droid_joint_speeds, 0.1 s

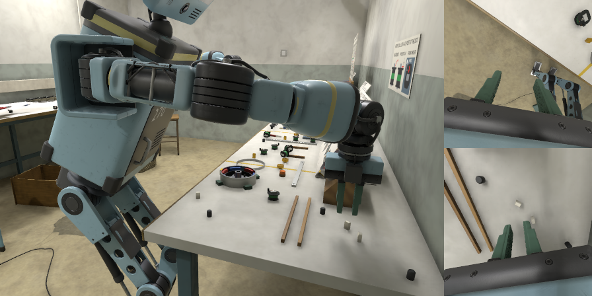R joints 114 33 -100 69 92 -80 -43, 620 -256 69, 1 -1 -100, 98 -19 1, 20. L joints 110 110 -79 136 -84 93 -146, 265 463 170, -1 0 -100, 12 -99 0, 58. Torso joints 416. Base. Camera 433 -896 385, -15 95 -28, 99 15 0

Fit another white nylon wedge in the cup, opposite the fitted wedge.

[-0.04, 0.01, 0.05, -0.10, 0.07, 0.01, -0.16, 0.81, 0.00, -0.01, 0.00, 0.00, 0.00, 0.00, 0.01, 0.47, 0.000, 0.000, 0.000, 0.00]
